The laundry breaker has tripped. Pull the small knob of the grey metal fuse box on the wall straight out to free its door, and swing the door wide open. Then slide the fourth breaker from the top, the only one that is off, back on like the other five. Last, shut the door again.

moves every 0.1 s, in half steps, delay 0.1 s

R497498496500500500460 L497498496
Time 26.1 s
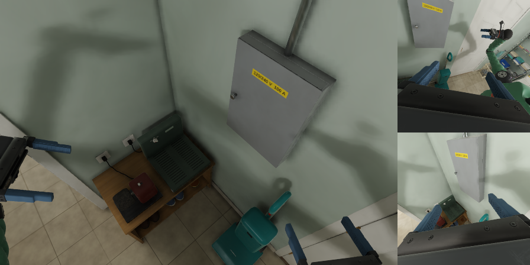C556 R557629278492536593599497510110e642698190 L423612301592539501509481402110e309698298

R505500507499502502460
R516506526500504504460
R524514552498508508500
R524522574499512511461
R515522579498514513500
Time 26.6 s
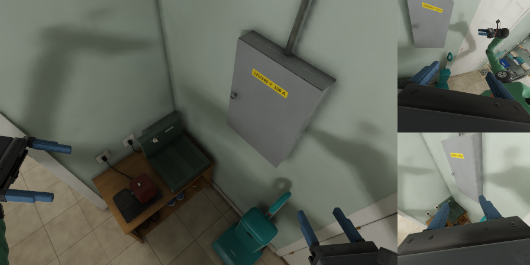C556 R561632286494537593600502506060e641700191 L424612301592539501509481402110e309698298

R504518569498514513500e505460498
R497514556499512511500e494490544
R490516557499512511500e485528589
R482520573497516514500
R474522585496518518500
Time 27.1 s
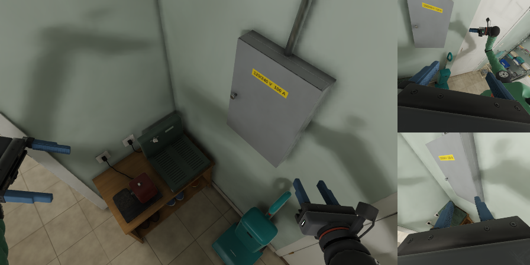C556 R562637305501538592599514493050e641696197 L423612301592539501509481402110e309698298

R465522590497520521500
R456524590497524521500
R450524589496526522500
R447522585497524523500
R446522587497524523500
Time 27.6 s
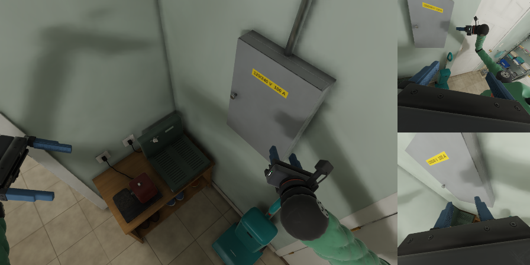C556 R552645331512543589591532473050e628705234 L423612301592539501509481402110e309698298

R447522585496524522500e433508603
R442524585496524522500e452474579
R442524585497524523500e462452564
R446522583496522522500e461458561
R445524584497522521500e452462566
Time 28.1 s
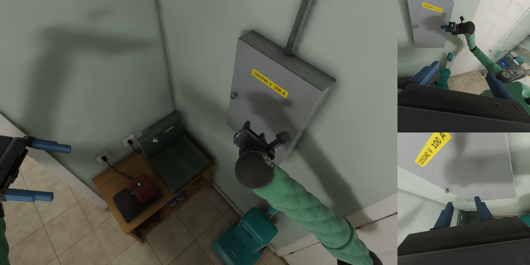C556 R537652355521550584573548452050e614701259 L423612301592539501509481402110e309698298

R445524584497520519500e449462562
R447524585497518519500e446474560
R454524584498514517500e449472553
R461526583497512514500e448482550
R475522577497508510500e452500543
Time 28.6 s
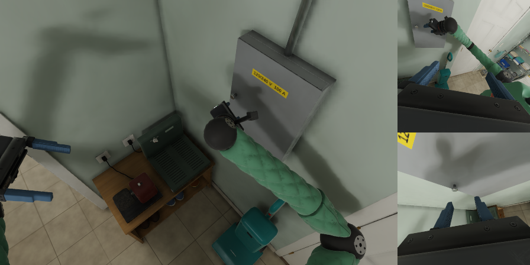C556 R523660380527557578555557439050e601691275 L423612301592539501509481402110e309697298

R488520565500504504500e462510532
R502518550
R512512535
R512504517
hold
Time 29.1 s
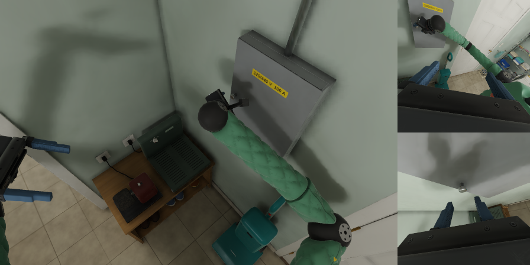C556 R521665395527558577552558437050e593690282 L423612301592539501509481402110e309697298

R504498497
hold
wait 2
R502496496
R505494494
hold
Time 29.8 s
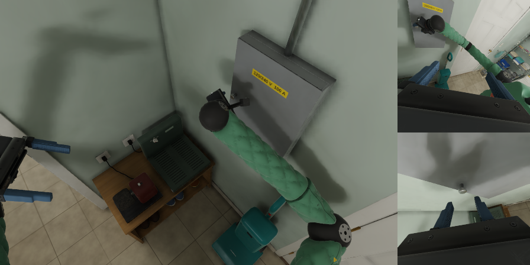C556 R521665395527558577552559438050e593691282 L423612301592539501509481402110e309697298

hold
hold
hold
R511502510
R521508521
